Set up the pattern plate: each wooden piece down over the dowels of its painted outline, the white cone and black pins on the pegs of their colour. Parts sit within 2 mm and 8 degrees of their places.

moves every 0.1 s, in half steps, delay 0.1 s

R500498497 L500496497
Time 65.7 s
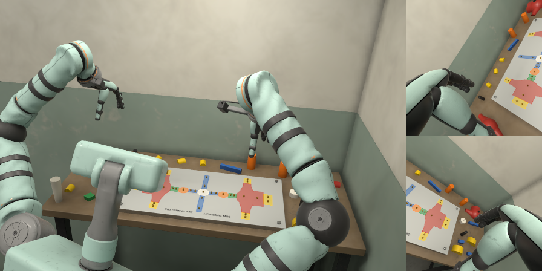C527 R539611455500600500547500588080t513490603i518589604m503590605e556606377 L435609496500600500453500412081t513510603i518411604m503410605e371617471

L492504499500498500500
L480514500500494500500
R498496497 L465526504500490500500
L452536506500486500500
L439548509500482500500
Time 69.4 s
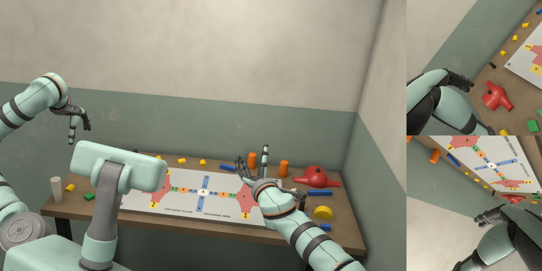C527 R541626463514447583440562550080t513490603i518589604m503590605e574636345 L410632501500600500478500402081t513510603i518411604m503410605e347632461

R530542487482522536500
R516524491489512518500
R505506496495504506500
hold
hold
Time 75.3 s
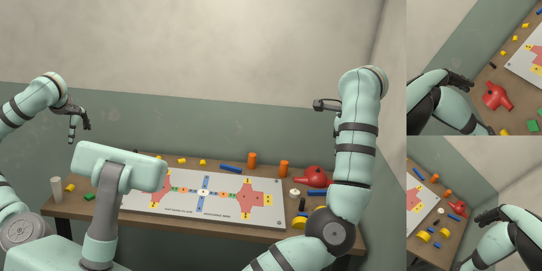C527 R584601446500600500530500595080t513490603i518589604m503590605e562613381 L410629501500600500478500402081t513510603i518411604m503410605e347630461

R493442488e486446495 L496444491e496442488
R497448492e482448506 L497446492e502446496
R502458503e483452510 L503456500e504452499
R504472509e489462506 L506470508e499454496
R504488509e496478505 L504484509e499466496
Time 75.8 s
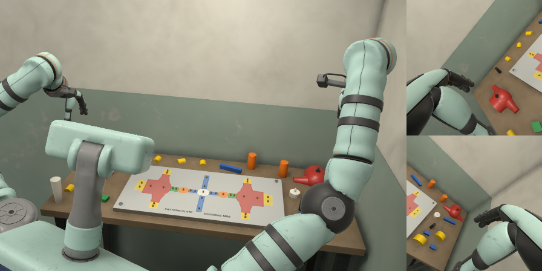C527 R583587445500600500530500595080t513490603i518589604m503590605e558599380 L409617500500600500478500402081t513510603i518411604m503410605e346615458

R504500505498500501500e498496511 L502496503498500501500
hold
hold
hold
hold
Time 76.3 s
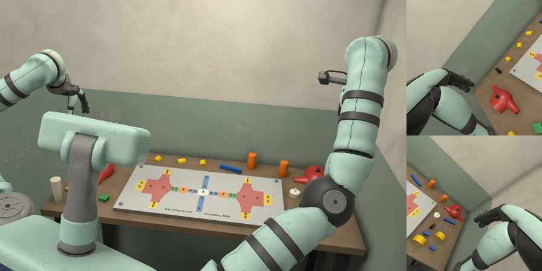C527 R584588447499600499530501595080t513490603i518589604m503590605e558598381 L410617501500600499478499402081t513510603i518411604m503410605e346613457

B502499501
B510495503
B523489507
B535484512
B544480515
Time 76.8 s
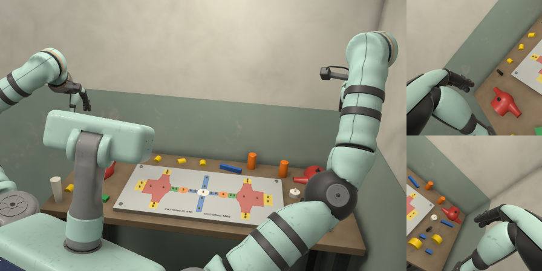C527 R589587455500600500528500596080t513490603i518589604m503590605e565598390 L414616506500600500480500402081t513510603i518411604m503410605e352613462

B550477516
B551476517
B548478516
B542481514
B531486510
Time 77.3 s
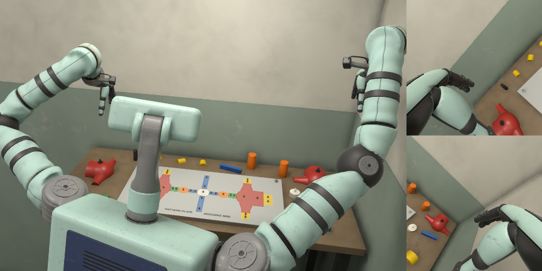C527 R608588484499600499522501598080t513490603i518589604m503590605e586598415 L429617524500600499486499401081t513510603i518411604m503410605e368613474

B518491506
hold
hold
hold
hold
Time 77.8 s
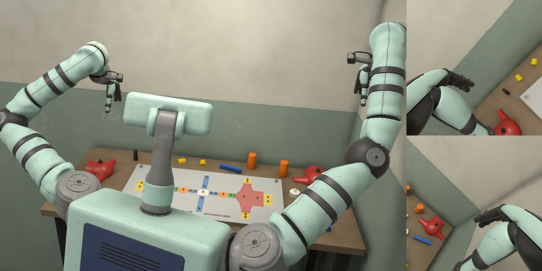C527 R609587487500600500521500598080t513490603i518589604m503590605e590598420 L430616525500600500487500401081t513510603i518411604m503410605e371613476

hold
hold
hold
hold
hold
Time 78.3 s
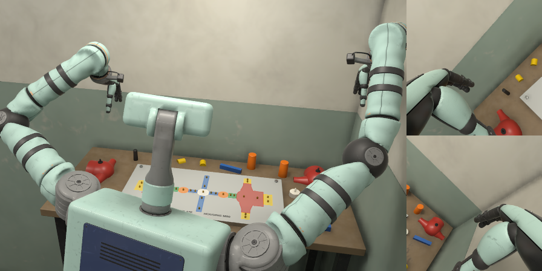C527 R610588488500600499521501598080t513490603i518589604m503590605e590598420 L431616526500600500487500401081t513510603i518411604m503410605e371613476

hold
L511508504t500496501i500504501m500504500
L526518511499498498500t500490501i500510501m500510500
L538528517500496497500t500489501i500512501m500512500
L547536519502496496500t500489500i500510500m500512500
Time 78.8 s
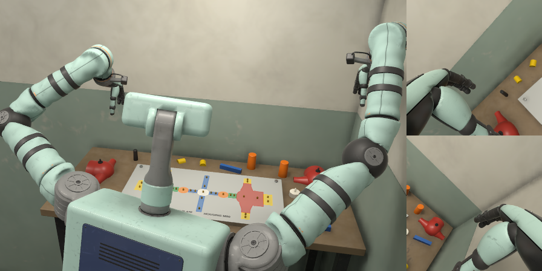C527 R609588488500600499521501598080t513490603i518589604m503590605e589598420 L436621529501600499489499401069t513502605i518421606m503419605e373614479

L560546522501496494500t500492500i500504500m500502500
L569556528501496494500t500499500i500500499m500501500
L573560533501494494500t500496500i500501500m500502500
L573560533500494493500t500487499i500508500m500506499
L571558531500494493500t500499500i500502500m500502500
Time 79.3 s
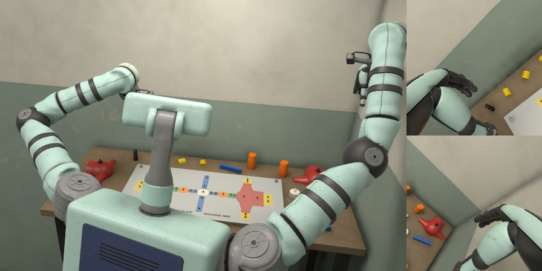C527 R610588488500600499521501598080t513490603i518589604m503590605e589598420 L455637538506600499494499400053t513492605i518427605m503426605e384619491

L571558531501494494500
L573560530502496493500
L573558530502496493500
L571558531502494493500
L573560533502494493500
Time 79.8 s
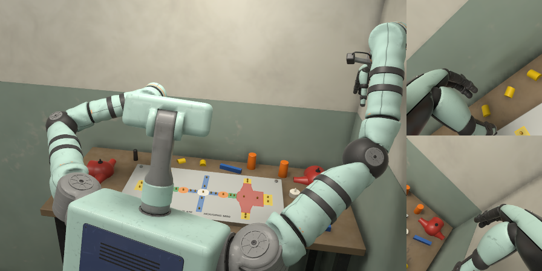C527 R610588488500600499521501598080t513490603i518589604m503590605e589598420 L475654547511599499499499400055t513494605i518427605m503426605e399627503

L573560533502494493500
L571558531502494493500
L571560531502494493500
L569556531502494493500
L558548527
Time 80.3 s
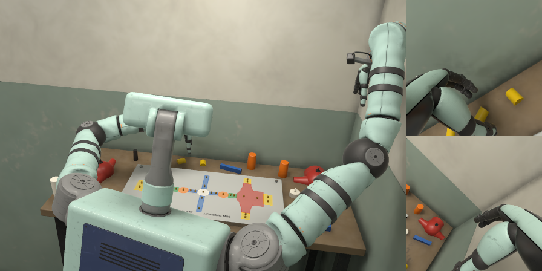C527 R610588488500600499521501598080t513490603i518589604m503590605e590598420 L496671557517599500505499400056t513495605i518427605m503426605e419638508

L547538522502496496500
L534526515
L520514507502498496500
L507504502
hold
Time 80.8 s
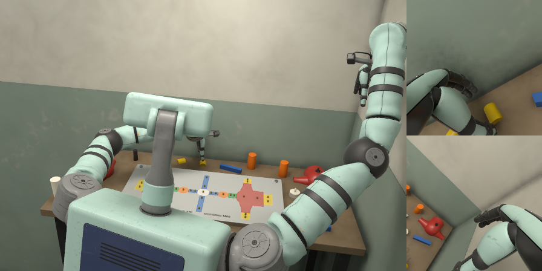C527 R610588488500600499521501598080t513490603i518589604m503590605e590598420 L504678561519598501507499400056t513494605i518427605m503426605e427643509

hold
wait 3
L498494497
hold
hold
hold
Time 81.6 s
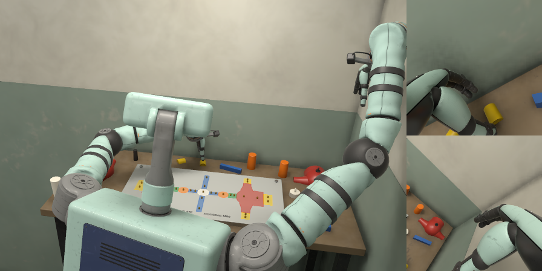C527 R610588488500600499521501598080t513490603i518589604m503590605e590598420 L504678560519598501507500400056t513494605i518427605m503426605e427643509

L500508500500502500500t500496500i500506500m500505500
L501522502501506502500
L501526502503506500500t500496500i500505500m500505500
L502524499502504499500t500496500i500505500m500505500
L502520499t500496500i500505500m500505500
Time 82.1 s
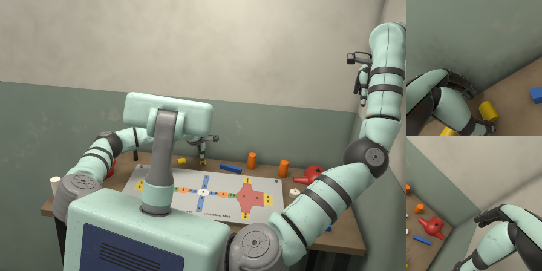C527 R610588488500600499521501598080t513490603i518589604m503590605e590598420 L505684561519598501503501400045t513490605i518433605m504432605e427646509

L502514499t500496500i500505500m500505500
L499508498t500496500i500505500m500505500
L499504498t500496500i500505500m500505500
Lt500496500i500504500m500505500
Lt500495500i500504500m500505500
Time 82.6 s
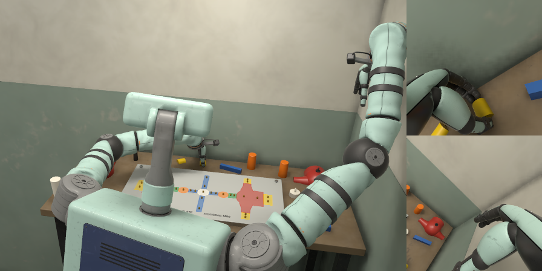C527 R610588488500600500521501598080t513490603i518589604m503590605e590598420 L506687561519598501503501400031t513484605i518441605m504440605e428648509

Lt500495500i500504500m500505500
Lt500495500i500505500m500505500
Lt500497500i500501500m500501500
Lt500492498i500504499m500502499
Lt501486497i500507498m500503499
Lt501485496i500508497m500504498
Lt501485496i499510497m500506498
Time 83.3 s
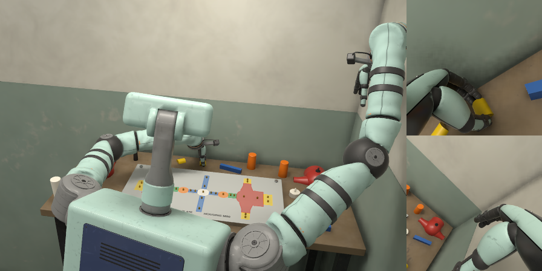C527 R610588488500600499521501598080t513490603i518589604m503590605e590598420 L506687561519598501503501400026t513481605i518443605m504443605e428648509

L499490498
L498478497
L499466496
L506456491500502500500
L526454475500504500500
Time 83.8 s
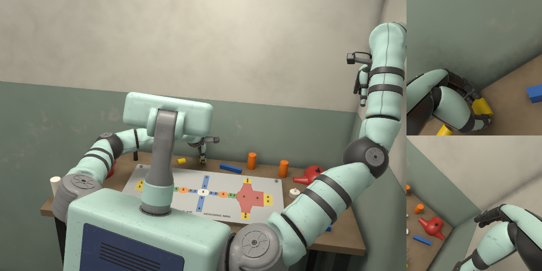C527 R610588488500600499521501598080t513490603i518589604m503590605e590598420 L506682561519598501503500400025t513481604i517444605m503443605e428645509

L547458459501506502500
L562472446501508502500
L573484437500508500500
L578492434499508498500
L578496434502510499500
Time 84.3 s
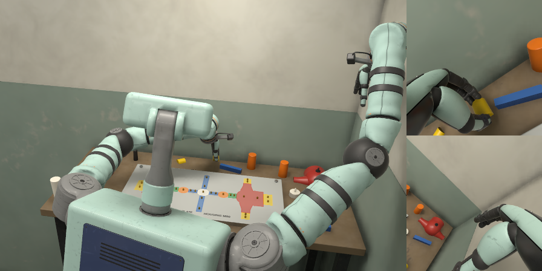C527 R610588488500600499521501598080t513490603i518589604m503590605e590598420 L522675548519598500496501400025t513481604i517444605m503443605e442642507

L578496434502510499500e567492482
L573496434499508498500
L562494443500506500500
L547496457500506500500
L529502473
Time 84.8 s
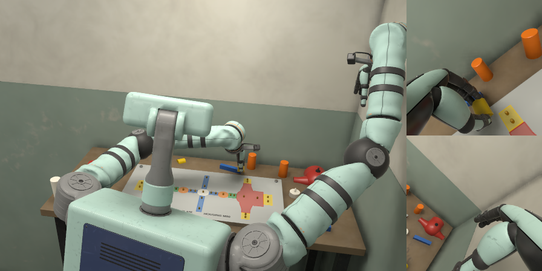C527 R610588488499600500521501598080t513490603i518589604m503590605e590598420 L543674531518598499489501401025t513481604i517444605m503443605e458640502

L514506485
hold
L498500497
hold
hold
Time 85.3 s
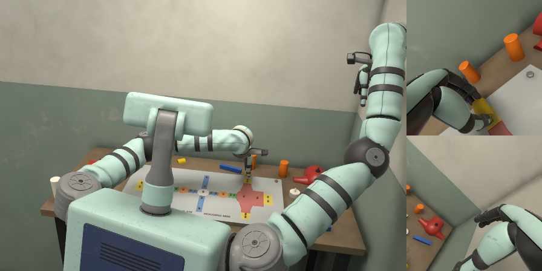C527 R610588488500600499521501598080t513490603i518589604m503590605e590598420 L546676528519598499488501401025t513481604i517444605m503443605e460640501

L496508501500502497500
L495520504500504497500
L497520502
L497516500
L496512498
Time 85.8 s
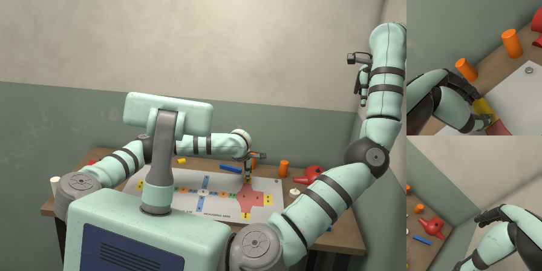C527 R610588488500600499521501598080t513490603i518589604m503590605e590598420 L546680529520598498486501401025t513481604i517444605m503443605e459644502

L496510498
L496508498
L497510500
L499510498
Lt499485497
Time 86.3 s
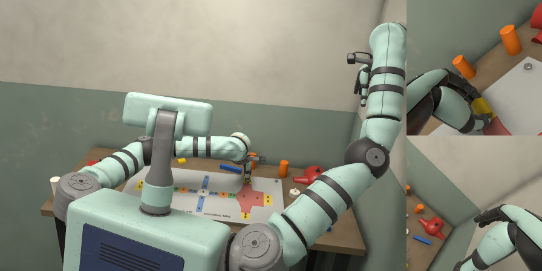C527 R610588487500600500521500598080t513490603i518589604m503590605e590598420 L546683529520598499486501401025t513481604i517444605m503443605e459645502

L497500500
hold
hold
L497492500
L497486500
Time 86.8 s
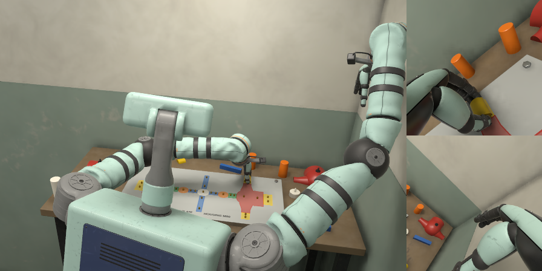C527 R610588488500600500521501598080t513490603i518589604m503590605e590598420 L546683529520598498486501401025t512482605i517445605m503444605e459645502

L497480500
L496480498
L498482497
L498486497
L497490500
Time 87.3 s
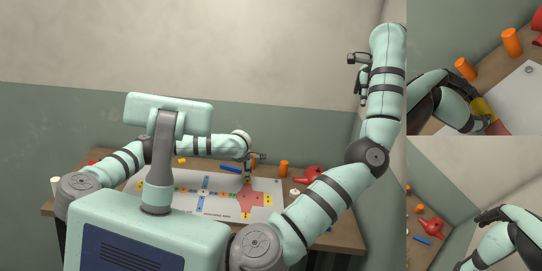C527 R610588488500600500521501598080t513490603i518589604m503590605e590598420 L546679529520598498486501401025t511482605i517444605m503444605e459643502

L497494500
hold
Lt502484496i500508498
L498498497
L499506498504498505500
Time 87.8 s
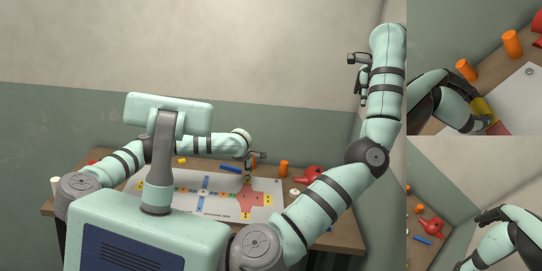C527 R610588488500600500521501598080t513490603i518589604m503590605e590598420 L546679529520598498486501401025t512481605i517444605m503444605e459643502

L499514498506494511500
L499514498
L499512498502498503500
L496510498
L496508498
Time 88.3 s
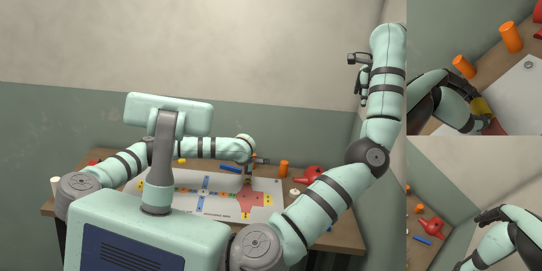C527 R610588488500600500521501598080t513490603i518589604m503590605e590598420 L546683529514599502489504401025t512481604i517444605m503443605e462644500

L497512500
L497514500
hold
hold
L497498500t501487497i500511497m500502499
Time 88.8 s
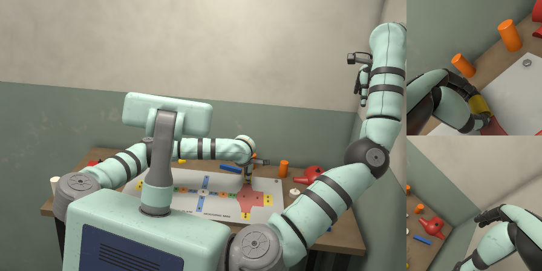C527 R610588487500600500521500598080t513490603i518589604m503590605e590598420 L546683529514599502489503401023t513480604i518442605m503446604e462644500

L496488498
L496478498502502499500
L496474495t502491498i499508498m500501500
L496478495502500499500
L498486497
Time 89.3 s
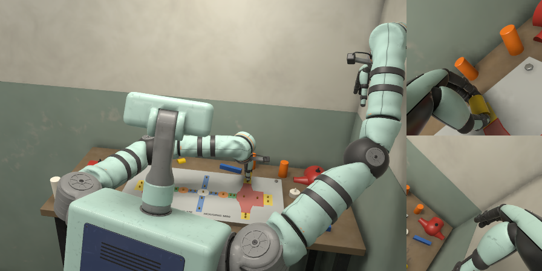C527 R610588488500600500521500598080t513490603i518589604m503590605e590598420 L546679528514599502488504401023t512480604i518442605m503446605e462642500

L497492500
L497496500
hold
hold
hold
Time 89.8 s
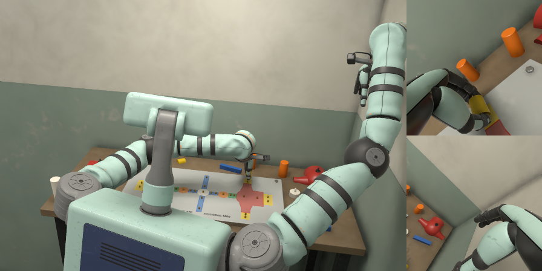C527 R610588488500600499521501598080t513490603i518589604m503590605e590598420 L546679529514599502488504401023t512480604i518442605m503446605e462642500

hold
L496508498493492500500
L494518499487484502500
L496518501491488502500
L497514500
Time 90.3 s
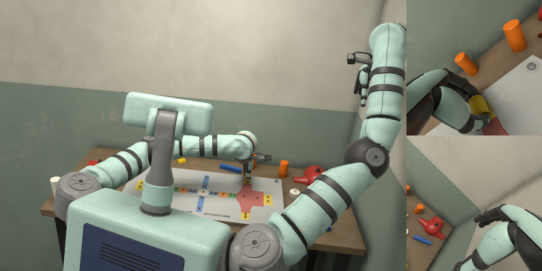C527 R610588488500600499521501598080t513490603i518589604m503590605e590598420 L546682529513599497496498400023t512480604i518442605m503446605e464643499

L496510498
L495508496
L496512498t502489498i499510498
L496514498t502488497i499511497
L496514498t502486497
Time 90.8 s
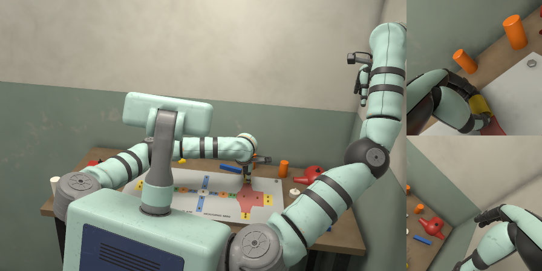C527 R610588487500600500521500598080t513490603i518589604m503590605e590598420 L546683529514599498496499400023t513480604i518443605m503446604e464644499

Lt501486497m500502500
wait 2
L496502498
L498490497500500500500
L499482498
L496478498
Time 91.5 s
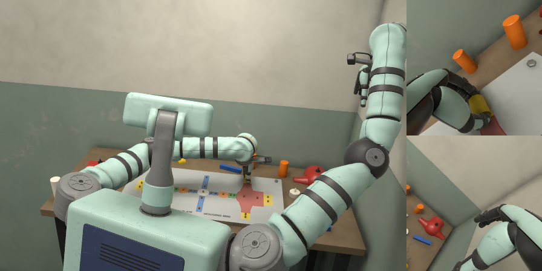C527 R610588488499600499521501598080t513490603i518589604m503590605e589598420 L546683529514599498496499400022t512479604i517442605m503447604e464643499

L495480496t502491498i500508498m500501500
L496486495
L498492497
L497496500
hold
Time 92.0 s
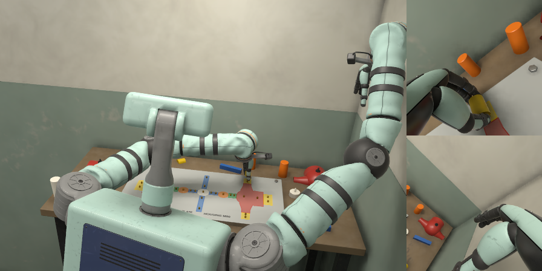C527 R610588488500600500521501598080t513490603i518589604m503590605e590598420 L546680528514599498496499400023t512480604i518442605m503447604e464642499

hold
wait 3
L496498498
hold
hold
L498506497500502503500
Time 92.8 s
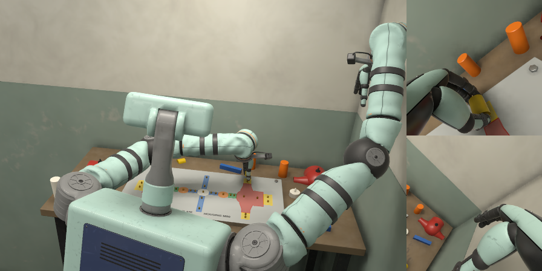C527 R610588488500600500521501598080t513490603i518589604m503590605e590598420 L546680528514599498496499400023t512480604i518442605m503447604e463642499

L499516498499502506500
L499518498
L499514498501500502500
L496510498
L496512498t502489498i499509498
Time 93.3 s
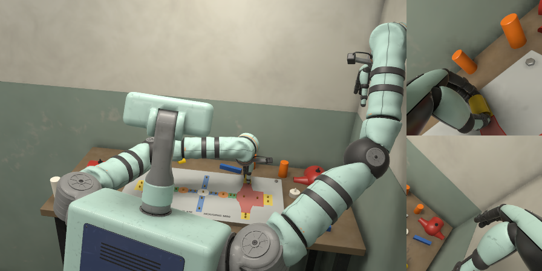C527 R610588488500600500521500598080t513490603i518589604m503590605e590598420 L546683528511599499495499400023t512480604i518442605m503447604e465644498

L497516500t503488498i499510498m500502500e502504499
L497520500t503487497i499511498m500502499
Lt501487497m500502500
hold
hold
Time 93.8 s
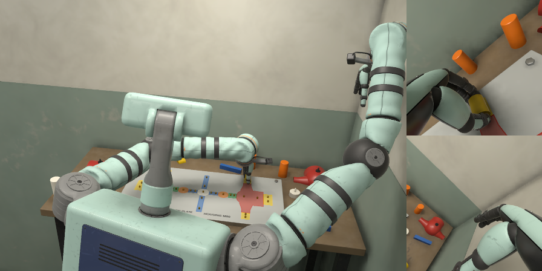C527 R610588487500600500521500598080t513490603i518589604m503590605e589598420 L546683528511599499495500400022t512479604i518442605m503447604e465643498

hold
L496506498
L496492498500500500500
L496484498
L498480497
L496480495t502491498i500508498m501500500
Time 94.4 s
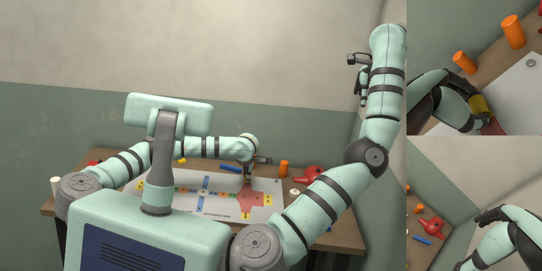C527 R610588488499600499521501598080t513490603i518589604m503590605e589598420 L546682529511599499495500400022t512479604i518442606m503447604e465642499

L496486495
hold
L497498500
hold
hold
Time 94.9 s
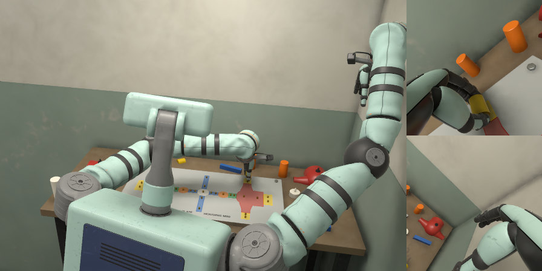C527 R610588488500600500521501598080t513490603i518589604m503590605e589598420 L546680528511599499495500400022t512479604i518442606m504446605e465641499

L486496498
L474496499
L464500502
L460500503
L462502503
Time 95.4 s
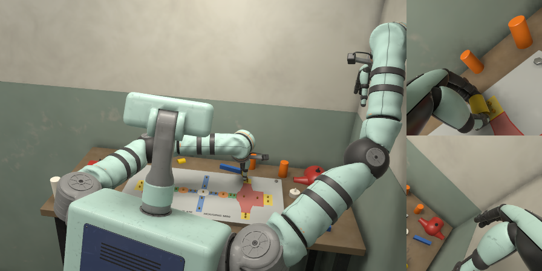C527 R610588488500600500521501598080t513490603i518589604m503590605e589598420 L541680529511599499495500400022t512479604i518442606m504446605e458641502

L471506502t503491498m499501499
L483508500
L492508499
L496506498
L497504500
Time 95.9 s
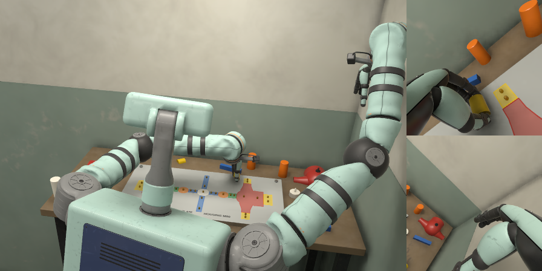C527 R610588488500600500521501598080t513490603i518589604m503590605e590598420 L536683529511599499495500400022t513479604i518442606m503447604e454643504

hold
hold
hold
hold
L497500500
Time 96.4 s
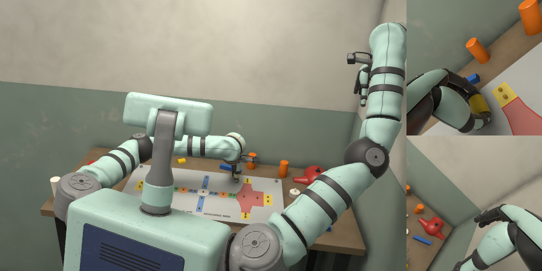C527 R610588488500600500521501598080t513490603i518589604m503590605e590598420 L536683529511599499495500400022t513479604i518442606m503447604e454643504

hold
hold
Lt501495499i499504499
Lt499500500i500501500
Lt500501500i500499500m500499500
Lt500501500i500498500m500498500
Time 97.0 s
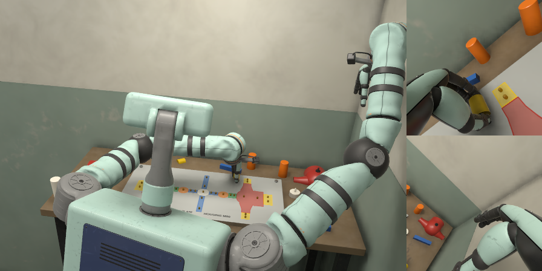C527 R610588488500600500521501598080t513490603i518589604m503590605e590598420 L536683530511599499495500400024t513481604i518442606m503447604e454643504

Lt500502500i500497500m500497500
Lt500503500i500496500m500496500
Lt500509500i500490500m500488501
Lt501514500i500485499m500485501
Lt501515500i499486499m501485501
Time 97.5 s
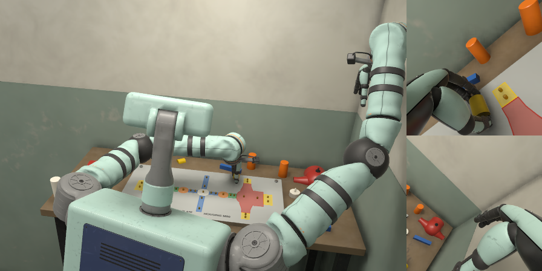C527 R610588488500600500521501598080t513490603i518589604m503590605e590598420 L536683530511599499495500400041t513489604i518432606m503438604e454643504

Lt500507500i499495500m501487501
Lt500499500i500502500m501489501
hold
Li500503500
Lm500496501
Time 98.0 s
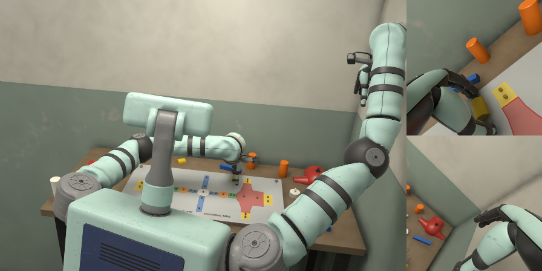C527 R610588488500600500521501598080t513490603i518589604m503590605e589598420 L536683529511599500495500400052t513493604i518429605m504426604e454643504

Lt499499500
L497498500m499497502
L497496500m499498502
L497494500m499499502
L497494500m500500501
L497494500m500501500
hold
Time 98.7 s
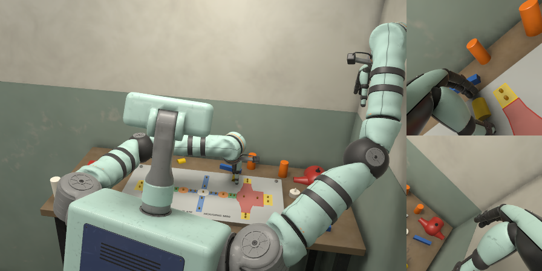C527 R610588488500600499521501598080t513490603i518589604m503590605e589598420 L536683530511599499495500400052t512493604i518429605m503426606e454643504

L498494497m500503499
hold
hold
hold
L497498500500510507500m500501500
